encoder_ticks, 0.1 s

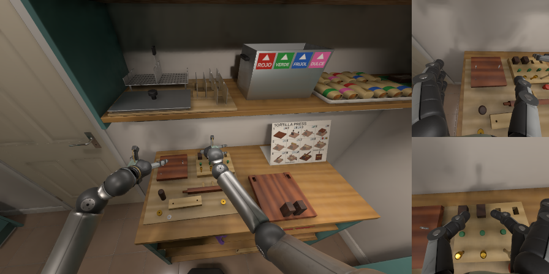R joints 25 -3 -31 77 17 -53 99, 739 -25 158, 76 8 -64, 11 -99 0, 38, tips 0 -29 145, 23 102 129, 0 27 146, -23 100 132. L joints -5 26 3 133 -38 -66 146, 555 267 277, 82 1 -57, 1 -100 0, 126, tips 0 76 145, 23 -74 147, 0 -74 147, -23 -74 147. Torso joints 922. Base. Head 0 41. Camera 137 0 797, 75 0 -66, 0 -100 0
2333,2018,1697,2922,2242,1447,3175,38,0,-29,145,23,102,129,0,27,146,-23,100,132,1988,2341,2080,3559,1620,1300,3715,126,0,76,145,23,-74,147,0,-74,147,-23,-74,147,922,0,0,2048,2047,2515

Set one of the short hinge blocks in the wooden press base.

2338,2015,1696,2913,2242,1450,3176,38,0,-29,145,23,102,130,0,27,146,-23,104,128,1990,2341,2082,3552,1618,1304,3715,126,0,76,145,23,-74,147,0,-74,147,-23,-74,147,922,0,0,2048,2047,2515
